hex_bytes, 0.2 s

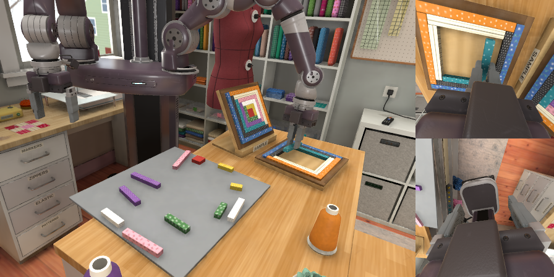R -412 269 703, 0 100 0, -99 0 15, 94. L 306 362 796, -7 99 -8, -74 0 67, 15. Base. Camera 1130, 2 41 91, 100 -5 0

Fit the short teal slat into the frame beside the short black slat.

80080080080080080000080B7E381E7ED81181FFFF800800800
